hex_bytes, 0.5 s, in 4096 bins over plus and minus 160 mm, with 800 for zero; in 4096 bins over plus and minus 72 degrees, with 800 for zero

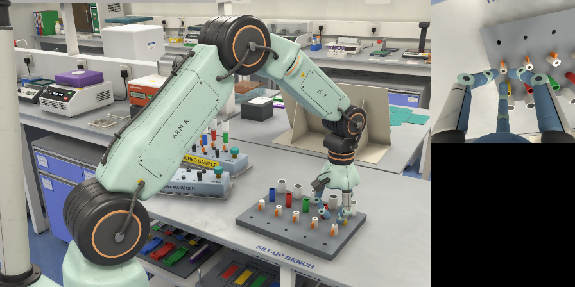R 279 561 908, 0 100 1, -19 -1 98, 21, tips 0 -18 146, 16 9 146, -16 9 147. Base. Camera 635, -1 37 93, 100 4 0

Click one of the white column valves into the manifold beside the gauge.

80E7FF946800800800DA9800800800800800800800800800800800800
